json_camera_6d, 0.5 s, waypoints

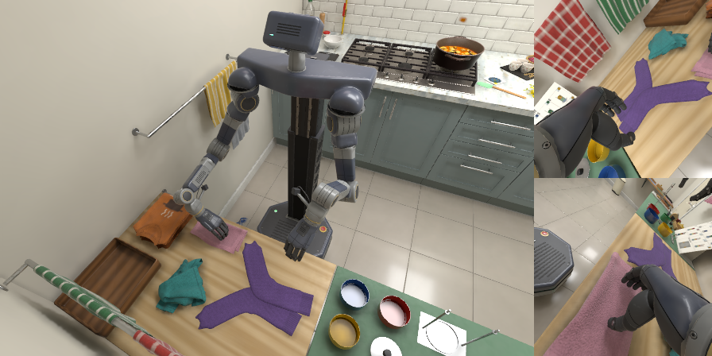R -229 239 1254, 6 66 75, 90 30 -33, 75, tips 15 2 124, 21 92 125, 4 91 125, -13 92 122, -28 94 107. L 106 248 970, 5 66 75, 72 -55 43, 47, tips 15 -16 124, 21 -78 125, 4 -78 125, -13 -78 122, -28 -80 109. Base. Camera 1899, -6 -66 -75
{"right": {"position": [-0.229, 0.239, 1.254], "rotation": [0.438, -0.691, 0.575, 0.897, 0.297, -0.327], "gripper": 0.075, "thumb": [0.015, 0.002, 0.124], "index": [0.021, 0.092, 0.125], "middle": [0.004, 0.091, 0.125], "ring": [-0.013, 0.092, 0.122], "little": [-0.028, 0.094, 0.107]}, "left": {"position": [0.106, 0.248, 0.970], "rotation": [-0.696, -0.510, 0.505, 0.716, -0.546, 0.435], "gripper": 0.047, "thumb": [0.015, -0.016, 0.124], "index": [0.021, -0.078, 0.125], "middle": [0.004, -0.078, 0.125], "ring": [-0.013, -0.078, 0.122], "little": [-0.028, -0.080, 0.109]}, "base": [0.000, 0.000, 0.000]}

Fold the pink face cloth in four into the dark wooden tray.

{"right": {"position": [-0.228, 0.248, 1.264], "rotation": [0.438, -0.691, 0.575, 0.897, 0.297, -0.327], "gripper": 0.075, "thumb": [0.015, 0.002, 0.124], "index": [0.021, 0.092, 0.125], "middle": [0.004, 0.092, 0.125], "ring": [-0.013, 0.092, 0.122], "little": [-0.028, 0.094, 0.107]}, "left": {"position": [0.106, 0.248, 0.970], "rotation": [-0.696, -0.510, 0.506, 0.716, -0.546, 0.435], "gripper": 0.047, "thumb": [0.015, -0.016, 0.124], "index": [0.021, -0.078, 0.125], "middle": [0.004, -0.077, 0.125], "ring": [-0.013, -0.078, 0.122], "little": [-0.028, -0.080, 0.109]}, "base": [0.000, 0.000, 0.000]}
